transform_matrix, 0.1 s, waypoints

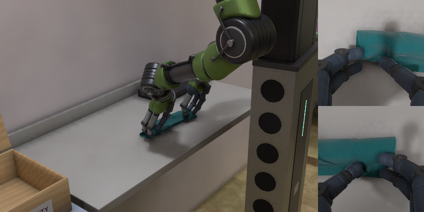R 229 -68 32, 33 -3 -94, -15 -99 -2, 22, tips 0 -21 146, 12 19 147, -12 19 147. L 261 111 27, 32 -5 -94, -15 -99 0, 22, tips 0 20 146, 12 -19 146, -12 -19 147. Base. Camera -427 1131 642, 50 -77 -40, -84 -53 -3
right matrix: 0.931 -0.151 0.332 0.229 -0.148 -0.988 -0.034 -0.068 0.334 -0.017 -0.943 0.032; gripper: 0.022; thumb: 0.000 -0.021 0.146; index: 0.012 0.019 0.147; middle: -0.012 0.019 0.147
left matrix: 0.935 -0.147 0.324 0.261 -0.139 -0.989 -0.048 0.111 0.327 0.000 -0.945 0.027; gripper: 0.022; thumb: 0.000 0.020 0.146; index: 0.012 -0.019 0.146; middle: -0.012 -0.019 0.147
base: 0.000 0.000 0.000

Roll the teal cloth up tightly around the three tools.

right matrix: 0.935 -0.151 0.321 0.232 -0.143 -0.989 -0.048 -0.072 0.325 -0.001 -0.946 0.042; gripper: 0.029; thumb: 0.000 -0.027 0.148
left matrix: 0.953 -0.147 0.266 0.265 -0.142 -0.989 -0.038 0.114 0.268 -0.002 -0.963 0.037; gripper: 0.026; thumb: 0.000 0.023 0.147; index: 0.012 -0.019 0.147; middle: -0.012 -0.020 0.147
